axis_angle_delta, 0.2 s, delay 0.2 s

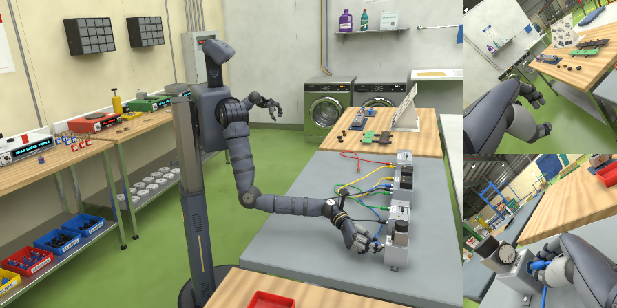R 412 -704 51, 68 -66 -31, -70 -72 0, 5, tips 12 38 125, 20 62 127, 4 54 126, -10 41 66, -22 39 59. L 488 408 244, 32 14 -94, -81 -47 -35, 33, tips 15 -23 124, 23 -71 125, 6 -70 126, -10 -40 66, -21 -39 59. Base. Camera -267 -1622 778, 21 92 -33, 97 -24 -8

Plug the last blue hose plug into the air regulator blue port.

right position: -2.0 1.6 0.3; rotation: -0.91 -0.41 -0.09 0.2; gripper: 0.0; thumb: 0.7 1.2 -0.6; index: 0.0 -1.2 -0.4; middle: 0.0 -1.0 -1.1; ring: 0.0 -0.1 -0.1; little: 0.0 0.0 0.0
left position: 0.0 0.1 0.0; rotation: -0.99 -0.05 -0.11 0.1; gripper: 3.2; thumb: 0.0 0.0 0.0; index: 0.0 0.0 0.0; middle: 0.0 0.0 0.0; ring: 0.0 0.0 0.0; little: 0.0 0.0 -0.1
base: 0.0 0.0 0.0
